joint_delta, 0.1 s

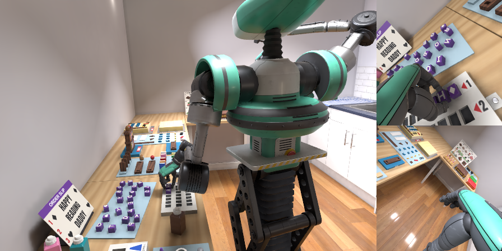R joints -3 125 28 121 105 -63 47, 413 -242 526, 0 0 -100, 100 0 0, 96, tips 15 -12 123, 21 106 124, 4 106 125, -13 107 122, -28 104 102. L joints -13 17 -11 109 -23 -93 90, 331 317 38, 0 0 -100, -24 -97 0, 10, tips 15 -29 124, 15 -63 125, 7 -45 63, -10 -43 56, -22 -42 51. Torso joints 454. Base. Camera -696 509 606, 93 -28 -25, -30 -95 -5

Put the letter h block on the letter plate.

L501499499498499501501490t501488497i502511497m500500500r500500500l500500500 B500500500
